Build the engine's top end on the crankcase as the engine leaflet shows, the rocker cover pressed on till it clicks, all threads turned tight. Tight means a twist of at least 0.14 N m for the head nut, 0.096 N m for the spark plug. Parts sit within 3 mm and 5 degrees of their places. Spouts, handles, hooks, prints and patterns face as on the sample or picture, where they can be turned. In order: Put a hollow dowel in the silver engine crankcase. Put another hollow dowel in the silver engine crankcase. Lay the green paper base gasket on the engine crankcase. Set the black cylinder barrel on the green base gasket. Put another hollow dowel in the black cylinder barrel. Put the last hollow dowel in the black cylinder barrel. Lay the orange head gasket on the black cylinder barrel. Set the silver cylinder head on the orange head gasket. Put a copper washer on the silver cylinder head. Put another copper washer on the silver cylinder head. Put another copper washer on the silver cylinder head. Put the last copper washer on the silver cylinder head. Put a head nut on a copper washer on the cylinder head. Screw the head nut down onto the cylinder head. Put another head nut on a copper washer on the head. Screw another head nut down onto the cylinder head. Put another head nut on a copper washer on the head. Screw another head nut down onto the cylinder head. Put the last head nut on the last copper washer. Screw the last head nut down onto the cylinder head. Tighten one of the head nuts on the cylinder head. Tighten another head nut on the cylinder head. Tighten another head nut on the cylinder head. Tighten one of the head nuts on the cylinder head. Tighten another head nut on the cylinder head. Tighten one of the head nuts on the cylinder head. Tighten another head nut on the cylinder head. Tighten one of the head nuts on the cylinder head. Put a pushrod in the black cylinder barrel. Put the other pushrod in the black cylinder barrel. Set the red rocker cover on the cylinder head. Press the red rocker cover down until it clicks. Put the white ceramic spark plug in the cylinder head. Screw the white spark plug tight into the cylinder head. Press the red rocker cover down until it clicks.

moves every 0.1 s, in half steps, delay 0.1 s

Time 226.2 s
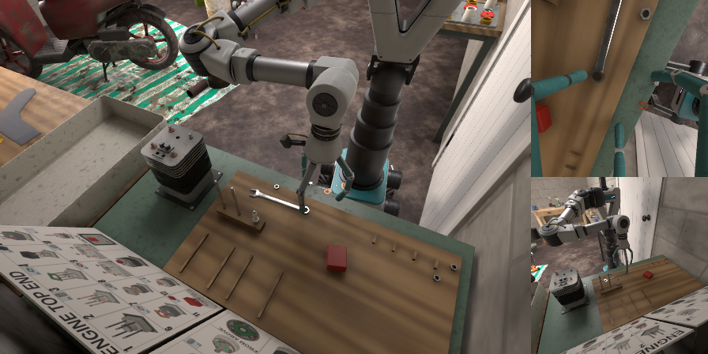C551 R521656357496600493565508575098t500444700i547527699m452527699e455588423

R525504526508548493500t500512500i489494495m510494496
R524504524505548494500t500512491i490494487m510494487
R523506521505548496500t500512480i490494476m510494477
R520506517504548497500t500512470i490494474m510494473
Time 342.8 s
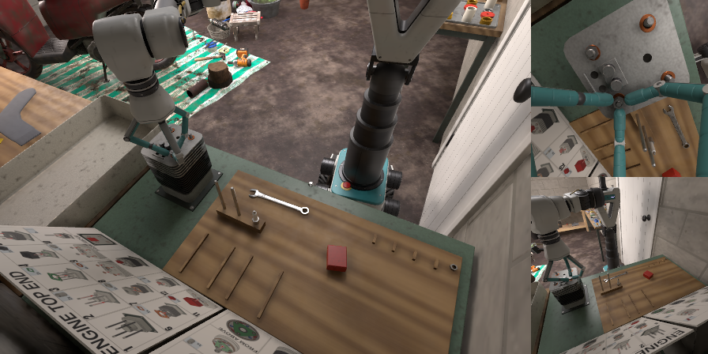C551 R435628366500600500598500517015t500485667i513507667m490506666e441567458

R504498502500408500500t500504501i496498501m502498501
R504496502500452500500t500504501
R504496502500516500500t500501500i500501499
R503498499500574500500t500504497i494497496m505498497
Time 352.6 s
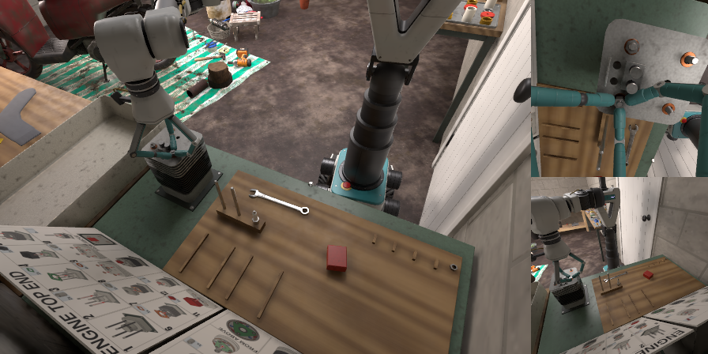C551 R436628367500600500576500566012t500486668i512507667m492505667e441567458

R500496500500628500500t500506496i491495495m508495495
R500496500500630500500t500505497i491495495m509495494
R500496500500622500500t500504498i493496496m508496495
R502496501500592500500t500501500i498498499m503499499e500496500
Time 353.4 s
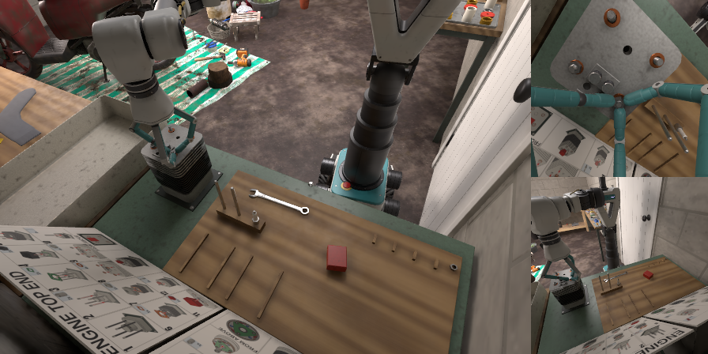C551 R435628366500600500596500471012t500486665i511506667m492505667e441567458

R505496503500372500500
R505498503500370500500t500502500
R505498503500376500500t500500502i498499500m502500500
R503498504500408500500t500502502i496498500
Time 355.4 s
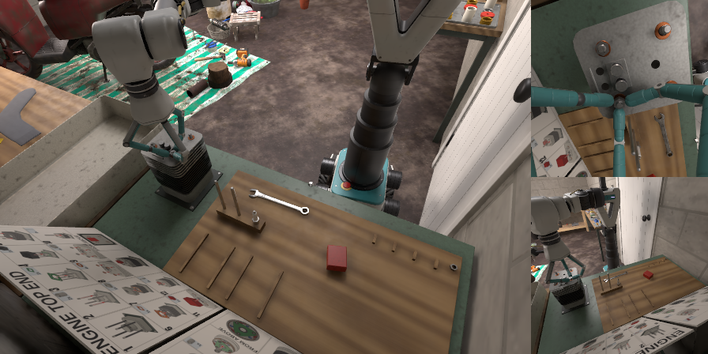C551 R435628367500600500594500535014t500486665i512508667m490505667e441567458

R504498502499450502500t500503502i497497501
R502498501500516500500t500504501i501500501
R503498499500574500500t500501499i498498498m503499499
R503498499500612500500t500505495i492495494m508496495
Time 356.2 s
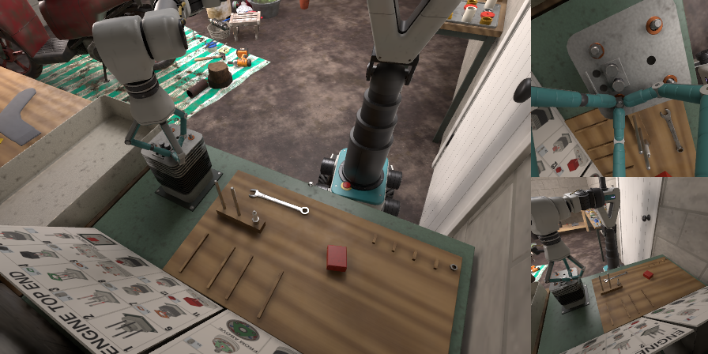C551 R435629366500600500600500506009t500489666i510506666m492504666e441567458

R502496501499550502500t500499501i501500500m500501500
R504496502499484502500t500498500i502500500m499501500
R504496502500426500500t500498500i503501500m498501500
R505496503500388500500t500498500
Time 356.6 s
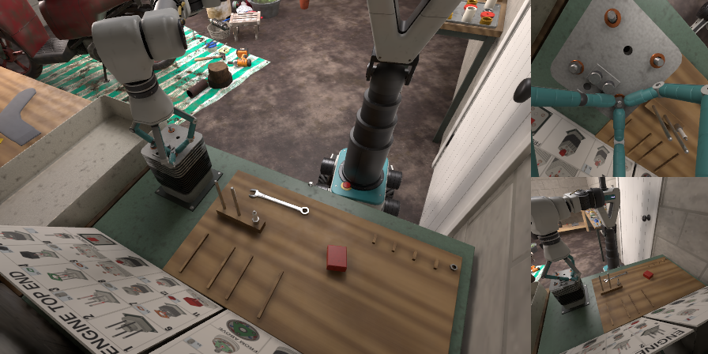C551 R435628366500600500596500471012t500487667i511507667m491505667e441567458

R505498503500372500500t500499500i501500500
R505498503500370500500m498502500e500496504
R504498502500378500500m498502500
R504496502500412500500
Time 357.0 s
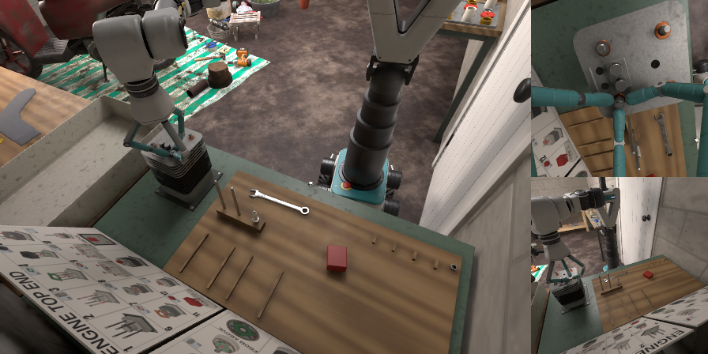C551 R435628367500600500594500535015t500485666i513507667m489506667e441568458

R504496502500450500500
Rt500500501m499500500
hold
Rm499501501
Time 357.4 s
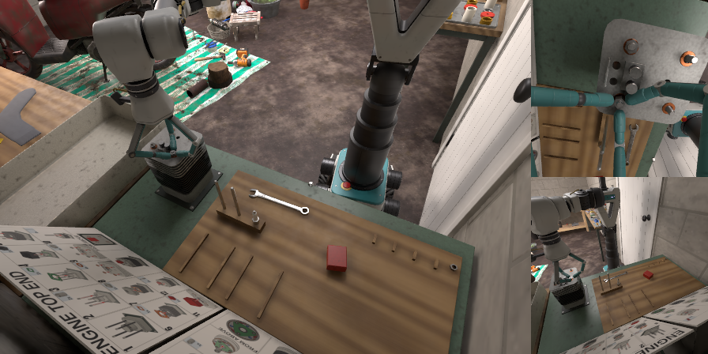C551 R436628367500600500574500568017t500485666i513507667m488507667e441567458

hold
R502498501499498502500t500505500i496498500m504498500
R502498501499494502500m504497500
R502498501500516500500t500505500i496498500m504497500
R504498502500558500500t500502499i498498499m502499499
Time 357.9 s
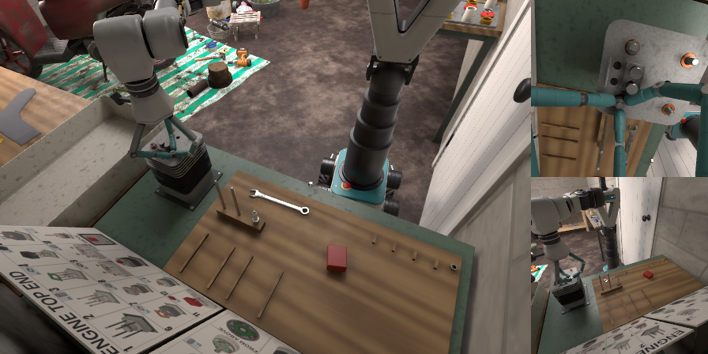C551 R435628367500600500572500569012t500488668i511507668m490506667e441567458

R504498500500600500500t500507495i492495495m506497495
R503498499500624500500t500511492i486492491m511494492
R503496499500630500500
R502496501500630500500t500512493i486492491m511493494e500498500
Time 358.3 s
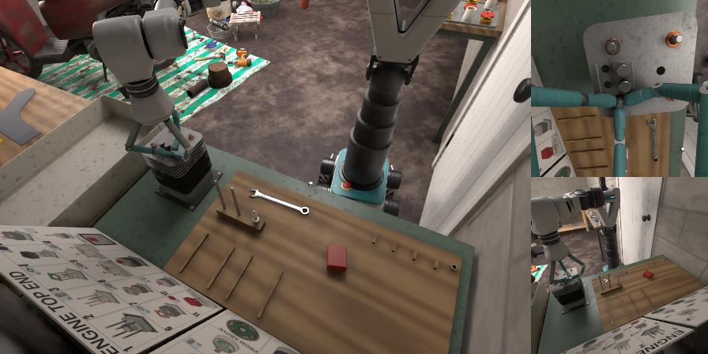C551 R435629366500600500595500533009t500489667i510506667m492505666e442567458

R504496500500608500500t500506497i493495496m506497497
R504496500499574502500t500499501i500499500m501500500
R504496500499518502500t500498501i501500500m500501500
R504496500500454500500t500498500i502501500m499501500
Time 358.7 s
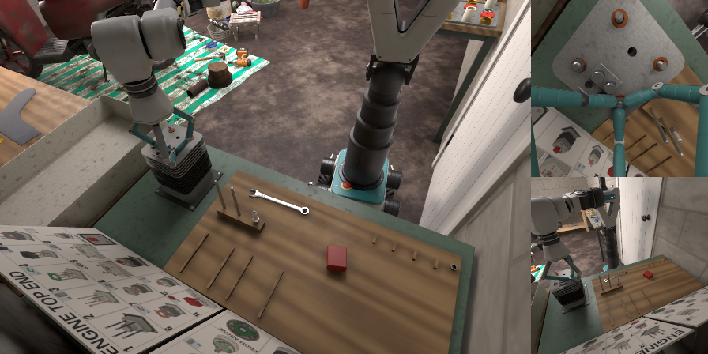C551 R435628366500600500596500471009t500489667i510506667m492504666e441567458

R505496503500404500500t500498500i502501500m498501500
R505498503500376500500i502501500
R505498503500368500500t500499500
R504498502499370502500t500500499
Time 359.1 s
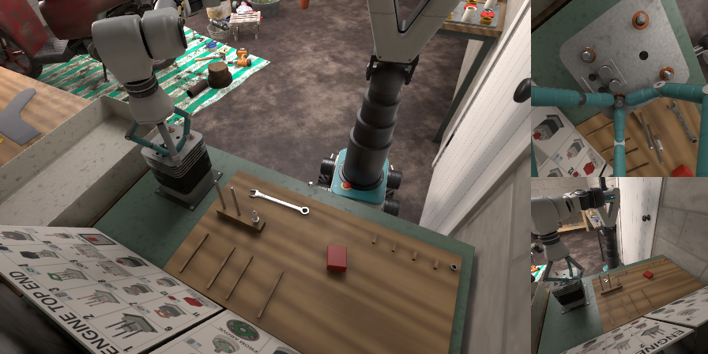C551 R435628366500600500600500508015t500485667i512508667m490506666e442567458

R504496502499392502500t500500501i496497500m503498501e499494502
R504496502499426502500t500500501
R503496504500484500500i500499500
R502496501500546500500t500503497i497498497m502499498
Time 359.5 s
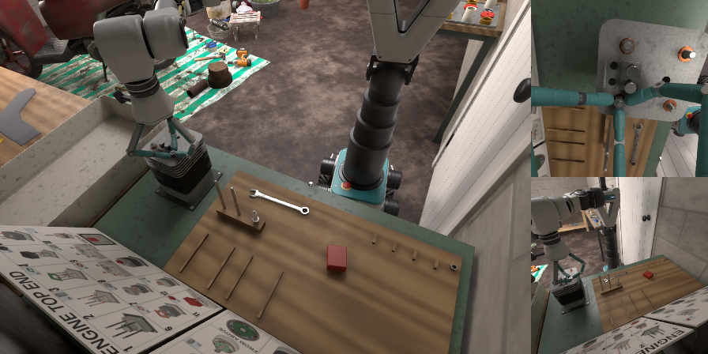C551 R436628367500600500576500565012t500485668i511507668m492504667e441567458

R500498500500596500500t500508495i492495494m506497495
R501498498500624500500t500509495i490494494m508496494
R500496500500632500500t500507497i491495495m508495495
R500496500500630500500t500506497i490494494m510494494
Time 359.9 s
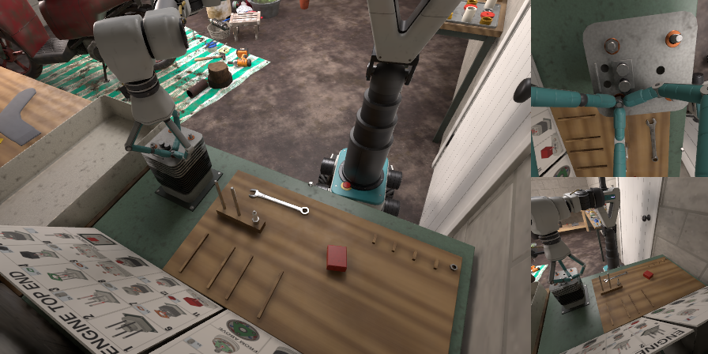C551 R435628366500600500594500533009t500488665i510506666m492504666e441567458

R502496501500608500500t500502499i495497497m505497497
R502498501500574500500t500498501i501500500m500501500
R502500501500518500500t500497501i502500500m499501500
R504500502500454500500t500496501i503501500m498502500e499494502
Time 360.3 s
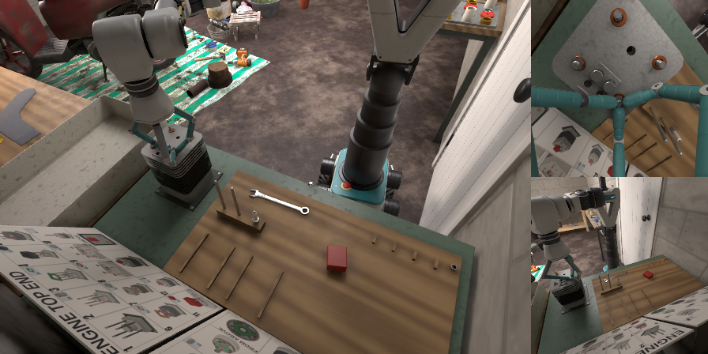C551 R435628366500600500596500471008t500490664i510506666m492504666e442568458

R504500502500404500500
R505498503500376500500
R505496503500368500500
R504496505500370500500
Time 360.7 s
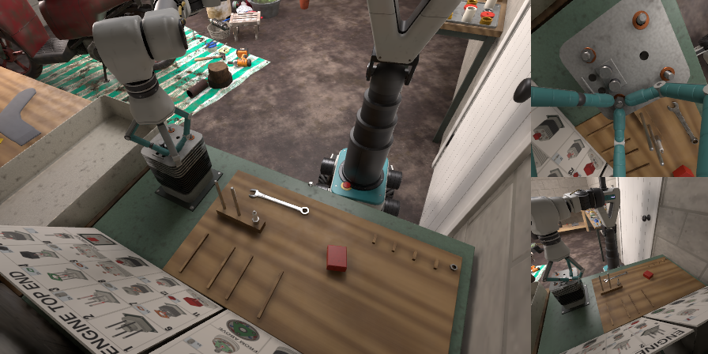C551 R435629366500600500600500508014t500486665i512507666m490505666e441567458

R503496504500392500500t500502502i497498501m502499501
R504496502500426500500
R504496502500482500500t500503502i497498501m502499501
R503496499500546500500t500501498i498498498m502499498
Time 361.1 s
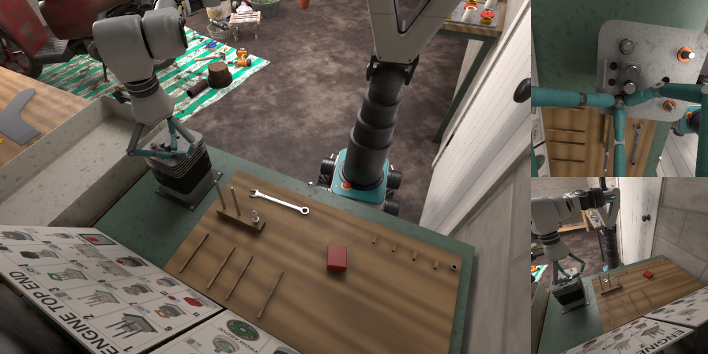C551 R435628367500600500576500565011t500487667i511507667m491505667e441567458

R503498499500596500500t500506495i492495494m508496495e500498500
R503498499500624500500t500511492i487492491m513493491
R500498500499632502500i486493491m513492492
R500498500500630500500i486492491
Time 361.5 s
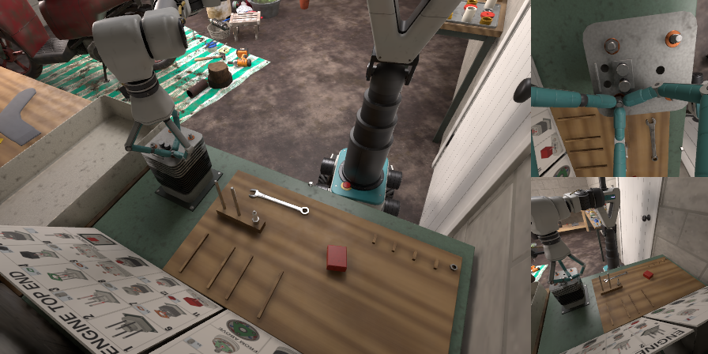C551 R435628366500600500594500533008t500490664i510506667m493504666e441567458

R500498500500608500500t500503498i494495496m507497496
R502498501500574500500t500499500i501499500m501500500
R502498501500518500500i502500500m500501500
R504498502500454500500t500498500i502501500m499502500
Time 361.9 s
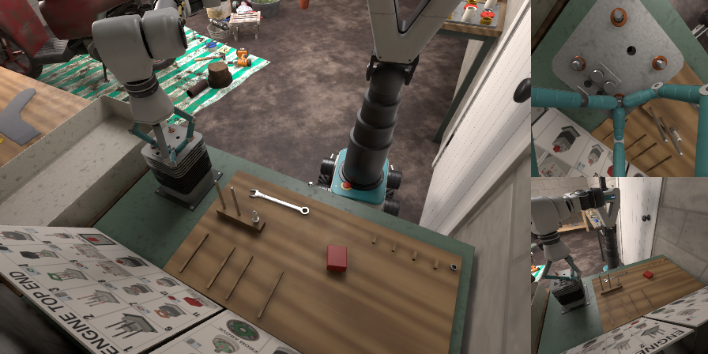C551 R435628366500600500596500471007t500490664i510506667m492503666e441568458

R504498502500404500500t500498501i502501500m498501500
R505498503500376500500e499492502
R505498503500368500500t500499500m499500500
R505496503500370500500t500499500
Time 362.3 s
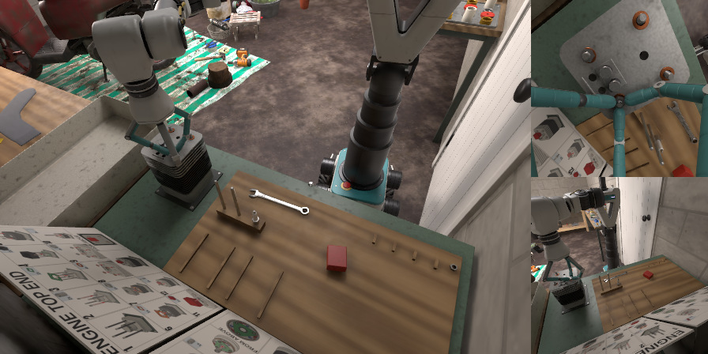C551 R435628366500600500600500508012t500488664i512507667m491505666e442568458

R504496505500394500500
R503496504499432502500
Rm499501500
Rt500500501m497502500
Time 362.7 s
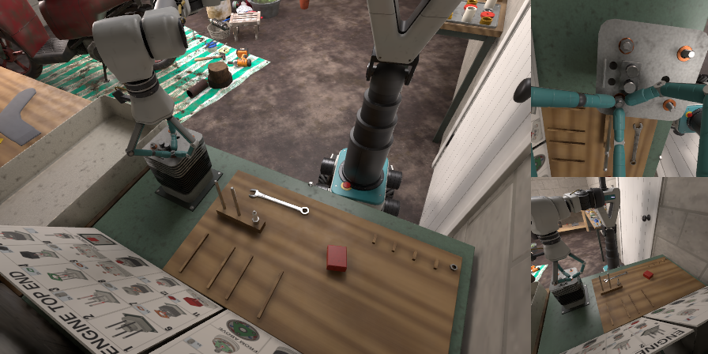C551 R436628367500600500577500564013t500487664i513507667m490505666e441567458

hold
hold
R502498501500496500500t500500503i498499501m502499501
R502498501500500500500t500502503i496498501m504498501
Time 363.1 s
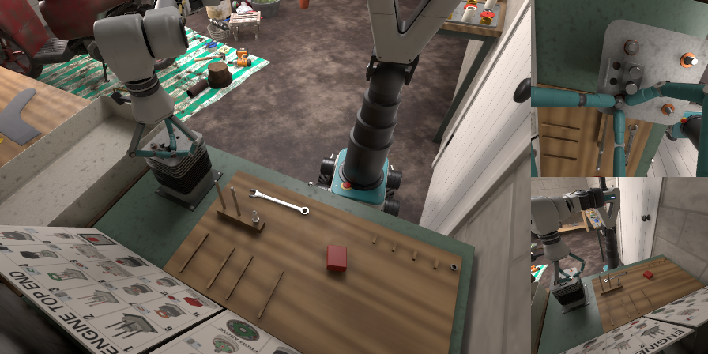C551 R435628367500600500573501568015t500487665i513507667m488507667e441567458

R503498499500536500500t500503502
R503496499500580500500t500500499i499499499m500500499
R503496499500614500500t500504497i494497496m505497497
R503496499500628500500t500508495i490495494m509495495
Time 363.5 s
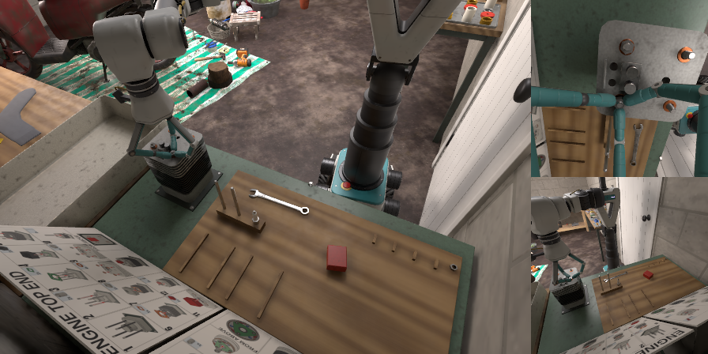C551 R435628367500600500583500556011t500488668i511506668m491505667e441567458

R503496499500630500500t500511494i486493492m512493493
R503496499500624500500t500508496i489494494m509495495e500496500
R502498501500592500500t500500501i497498498m503499498
R504500502500550500500t500497502i501500500m499501500
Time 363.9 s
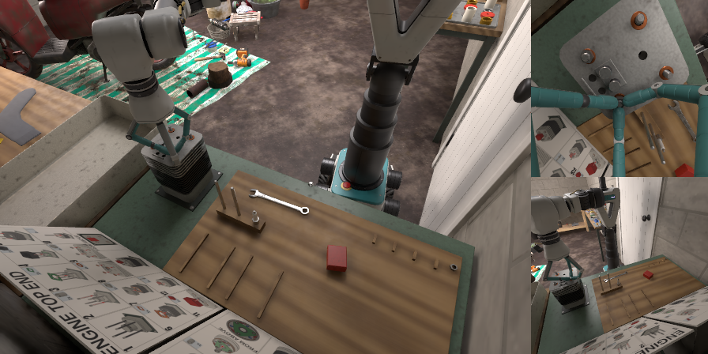C551 R435628366500600500599500488007t500491665i510506667m492504666e441567458

R504500502500484500500t500496502i502501500m498502500
R504500502500426500500t500495501i503501500m497502500
R504500502500386500500t500496501i503501500m497502500
R505498503500370500500t500498500
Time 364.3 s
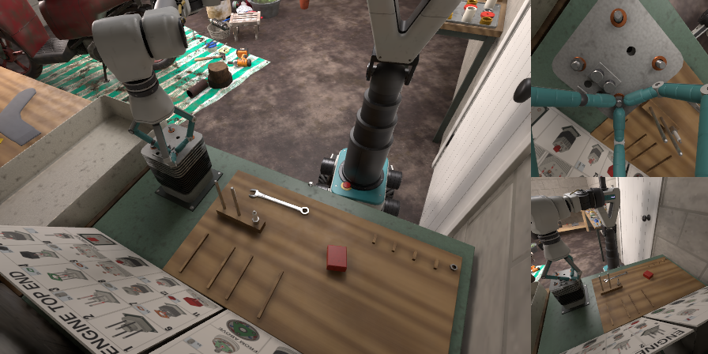C551 R435628366500600500598500482012t500487667i512507667m490505666e441567458

R505496503502368501500
R504496505502378501500t500502501i497499500m502499501
R504496502500408500500t500504501i495498500m503498501
R502498501500452500500t500504501m504498501
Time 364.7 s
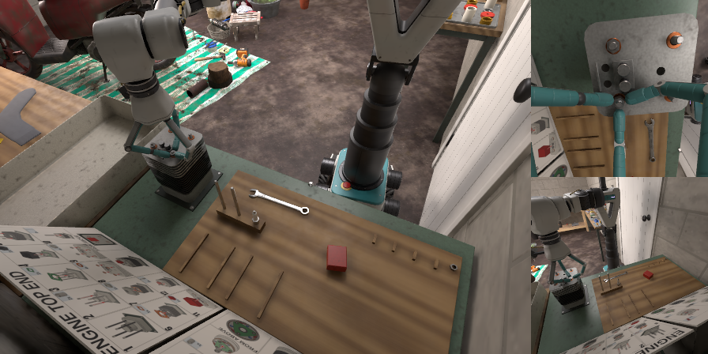C551 R436628367500600500586500551016t500485667i513507667m489506667e441567458

R502498501499516502500t500501499i499500499m501500500
R503498499499574502500t500505496i494496496m505498497
R503498499500612500500t500508494i490493493m509495494e500496500
R503496499498628499500
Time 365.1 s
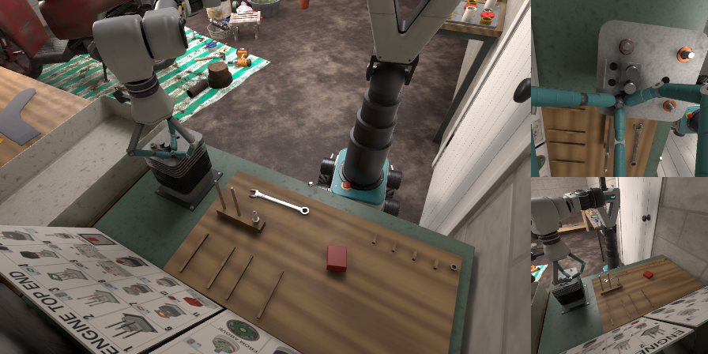C551 R435628367500600500583500556010t500488667i511506667m492505667e441568458

R502496501500630500500i489493493m508494494
R502498501500624500500t500504498i491495494m507496495
R500498500500592500500t500502500i498498499m503499499
R502498501500550500500t500499500i501501500m500501500
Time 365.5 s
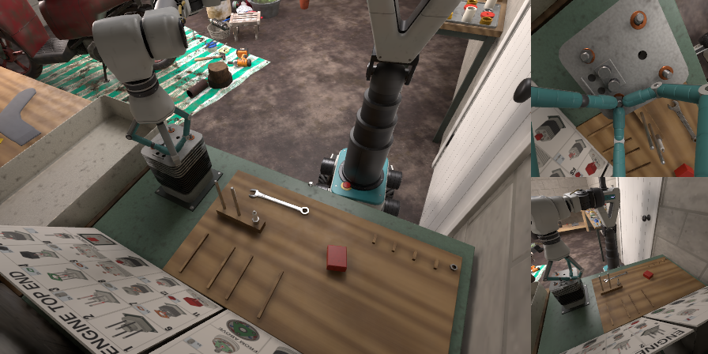C551 R435628366500600500599500488007t500490664i510506667m492504666e441567458

R504498502500484500500t500498500i502501500m499501500
R504500502500426500500t500497500i502501500m498502500
R504498502500388500500i502501500m498502500
R505498503500372500500t500498500
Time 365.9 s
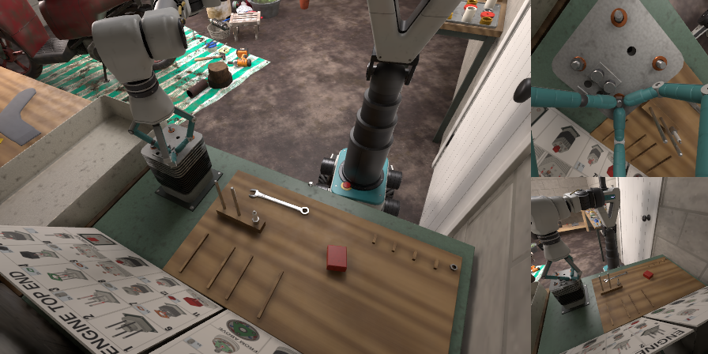C551 R435628366500600500598500482011t500488664i511507667m491505666e442567458

R505498503500370500500e499494502
R505498503500376500500t500499503i498499501m501499501
R503496504499408502500t500501503i496498501m503498501
R504496502499450502500t500502502
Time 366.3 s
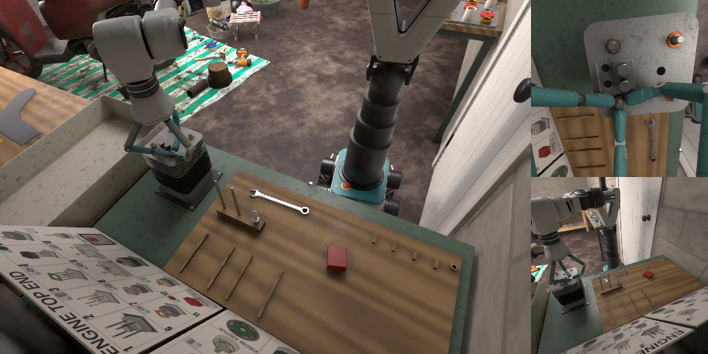C551 R436629367500600500586500551014t500486665i512507667m490506667e441567458

R502496501499516502500t500500501i499499499m500499500
R503496499500574500500t500503497i496497496m503498497
R501498498500612500500t500507495i492495494m507496495
R501498498500628500500t500509494i489493493m510494494
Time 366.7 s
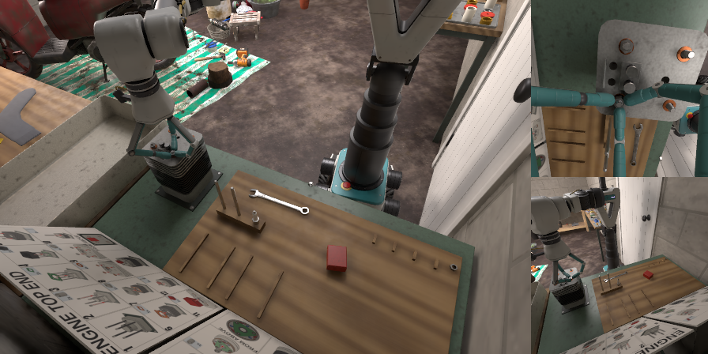C551 R435628367500600500583500556011t500487667i511506668m492505667e441567458

R500498500500632500500t500508496i487493493m511494494
R500498500500624500500t500505498i490494495m509495495
R502498501500592500500t500501499i497498498m503499498
R502498501500550500500t500499500i502499500m500501500
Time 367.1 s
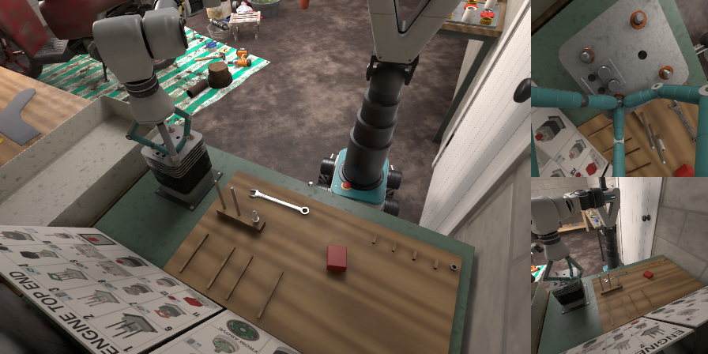C551 R435628366500600500599500488007t500490664i509507667m492503667e442568458

R504498502500484500500t500498500i503500500m499502500e500496500
R504498502500426500500t500497501i503501500m498502500
R504498502500386500500
R505498503500370500500m499501500
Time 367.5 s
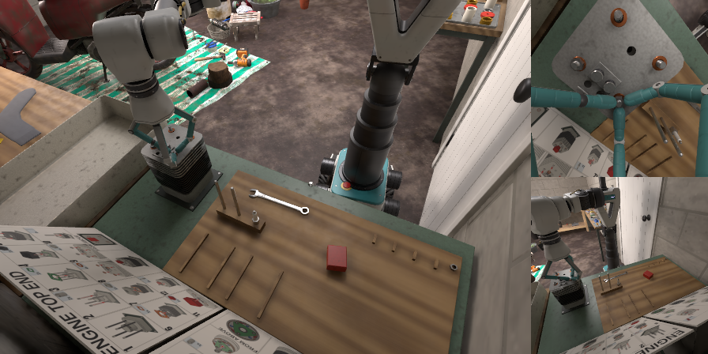C551 R435628366499600500598501482011t500488664i512507667m491505667e442567458

R505498503500370500500t500499500
R504496505500378500500
R503496504500412500500
Rm498501500
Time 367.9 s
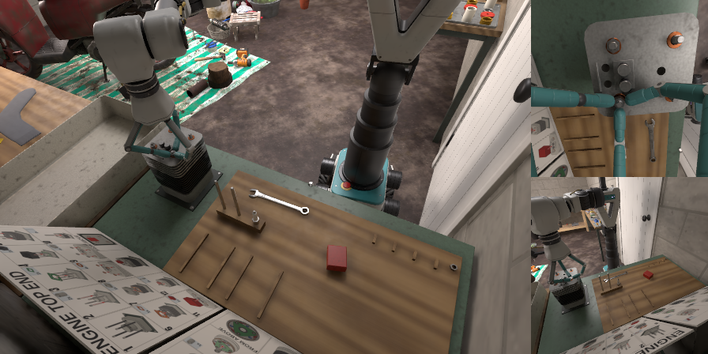C551 R436629367500600500586500551014t500486665i512508667m490506667e442568458

Rt500500501i501500500m497502500
Rt500499502
Rt500499502m498501501
hold
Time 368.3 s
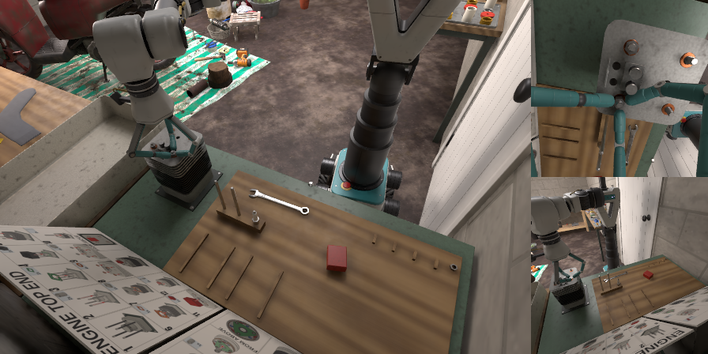C551 R435628367500600500573500568017t500486666i513508667m487507667e442568458

R504496502500498500500t500504501i496498500m504498501
R504496502500494500500
R504496502500516500500t500504500i496498500m504497500e499492502
R503498499500558500500i498499499m502499499
R503498499500598500500t500507495i493495495m507496495
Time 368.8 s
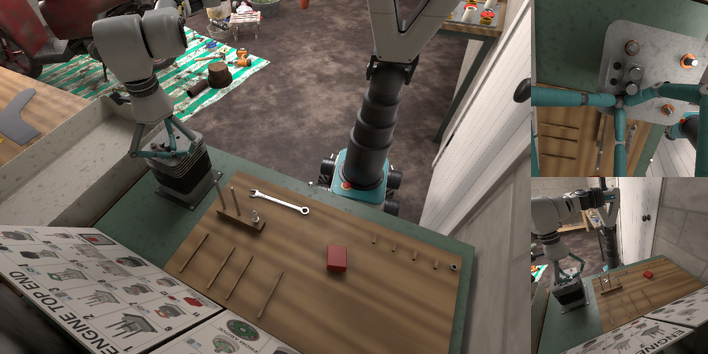C551 R435628367500600500573500568011t500488668i511506668m491505668e442567458

R503498499500622500500t500511492i487493491m512493491
R503498499499630502500t500512492i485492491m512492492
R502498501500630500500i486492491m512493492
R502498501500610500500t500505497i493496496m507497496
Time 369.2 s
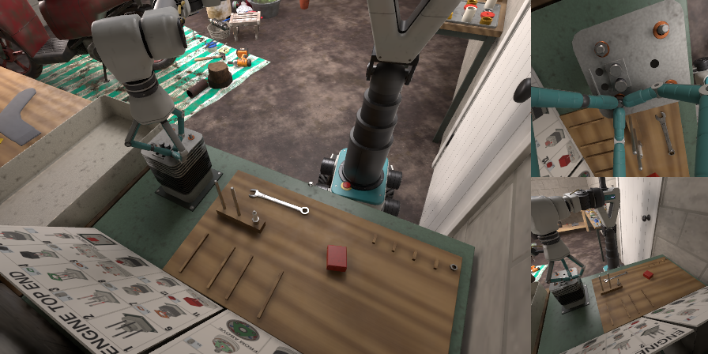C551 R435628366500600500599500515007t500491665i510506667m492504666e441567458

R502498501500574500500t500500501i500500501m501500500
R504498502500518500500t500499500i501500500m499501500
R504498500500454500500t500498500i502501500
R505500503500404500500t500497500i503501500m498502500e500498500
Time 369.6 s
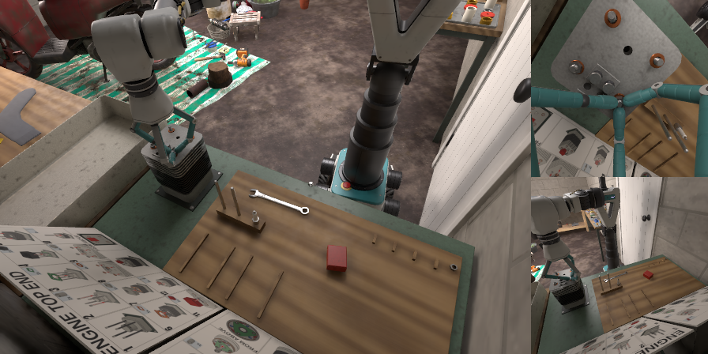C551 R435628366500600500595500469008t500491665i510506667m492504666e442568458

R504498502500376500500i502501500m498501500
R505498503499368502500t500498501
R505498503499370502500t500498500
R504498502499392502500t500497502i496498500m503498501
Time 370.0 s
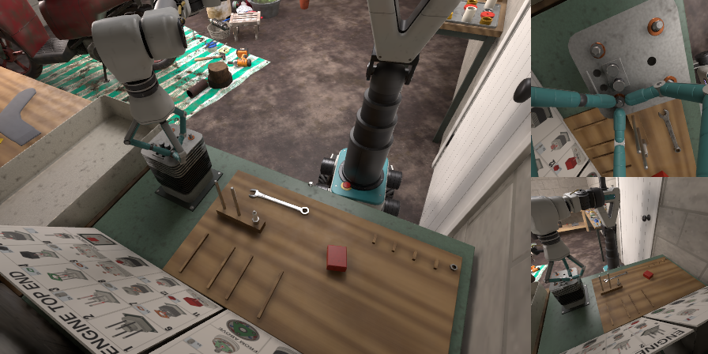C551 R435628366500600500596500526013t500488665i513507667m490506666e442567458

R504496502500426500500t500497502
R502496501500484500500
R502496501500546500500t500502499i498498498m501500498e499494497
R501496498500596500500t500507496i493495495m506497495
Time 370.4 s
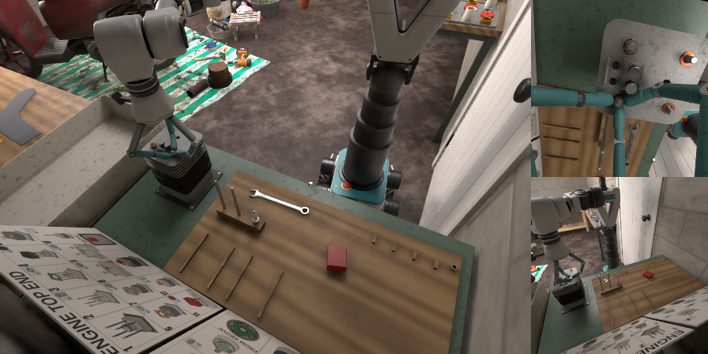C551 R436628367500600500574500567012t500484667i510507668m492504667e442568458

R501496498500622500500t500511494i488493492m511494492
R501496498500632500500t500510494i486492491m512493492
R500498500500632500500i487492491
R500498500500610500500t500503498i494495496m506497496
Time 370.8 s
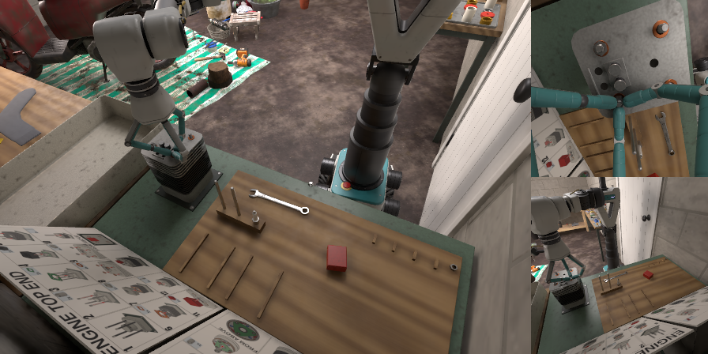C551 R435628366500600500599500515007t500490664i509507667m493503666e441567458

R500498500500574500500t500499500i501499500m500501500
R502498501500516500500i502500500m499501500
R503498504500452500500t500498500i502501500m498502500
R504498502500404500500e499496502
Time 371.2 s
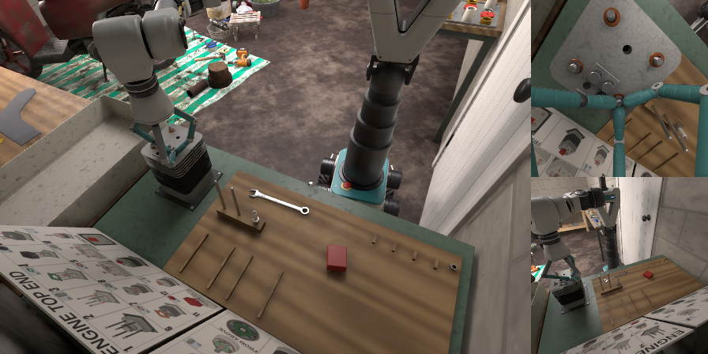C551 R435628366500600500595500468008t500489663i510507667m493504665e442568458

R505496503500378500500i501500500
R505496503500370500500
R505496503500370500500
R503496504500390500500t500500504i497498501m502499502
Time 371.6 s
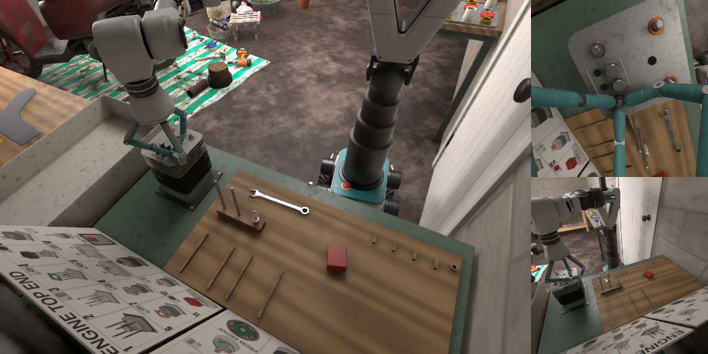C551 R435628366500600500597500526012t500488664i512507667m491505666e441567458

R503496504499426502500
R502496501499482502500t500501503i501500501
R503498499500546500500t500501499i498498498m502499499
R503500499500596500500t500506496i492495495m507496495e500498496
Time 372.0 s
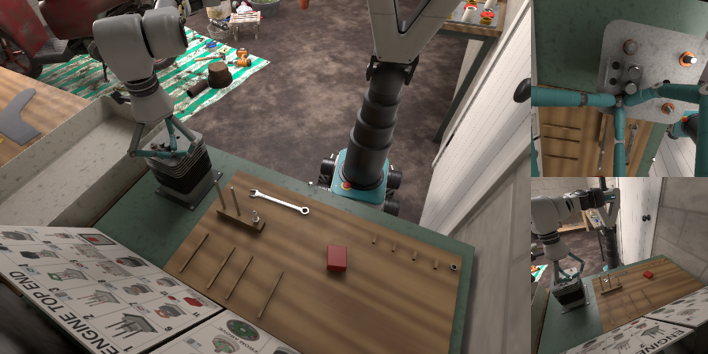C551 R435628367500600500574500567010t500487667i510506668m492505668e441567458

R503498499500624500500t500505496
R500498500500632500500t500502498i494497497m504497497
R500498500500630500500t500501500
R500498500500608500500i498498499m502499499
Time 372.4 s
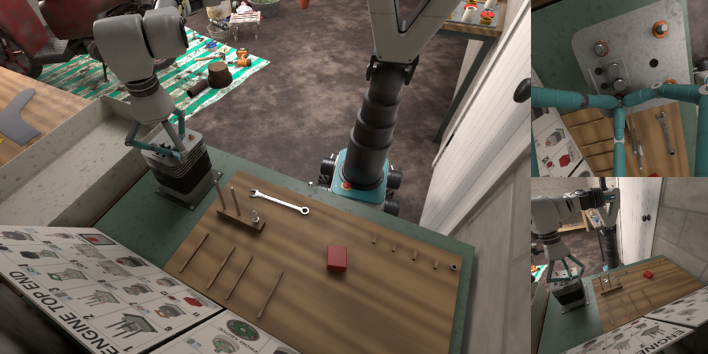C551 R435628366500600500599500515007t500490665i509506667m492504666e441567458

R500498500500574500500t500500501i501500500m500500501
R502498501500518500500t500499500m499501500
R504500502500454500500t500498500i502501500m498501500
R504500502500404500500t500497500i502501500m497501500
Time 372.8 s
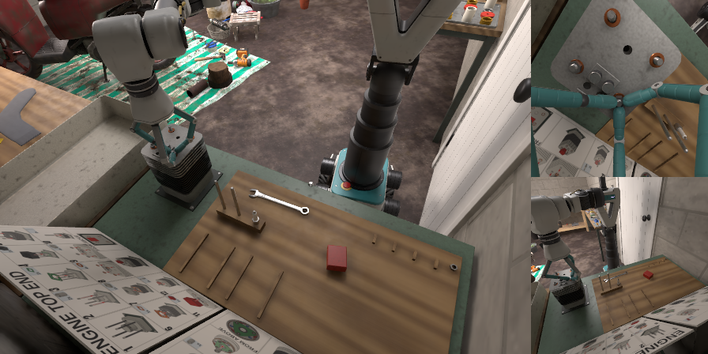C551 R435628366499600500595500469008t500490665i510506667m492504667e442568458

R505498503500376500500i502501500m498501500e499492502
R505496503500368500500t500498500
R505496503500370500500
R503496504500394500500
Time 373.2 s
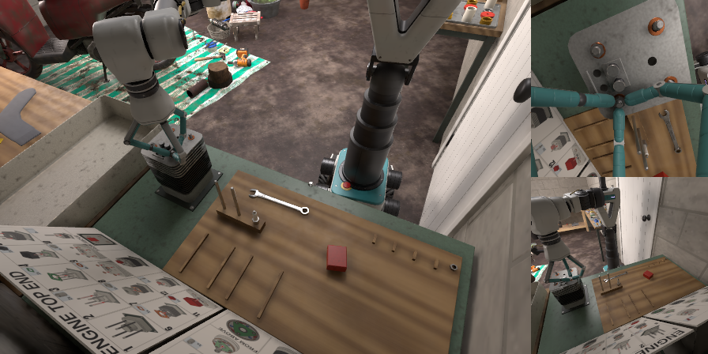C551 R435628366500600500596500527014t500487665i512507667m490505667e441567458

R503498504500432500500t500500501m497502500
Rt500499502m497502501
R504496502i501500501
hold
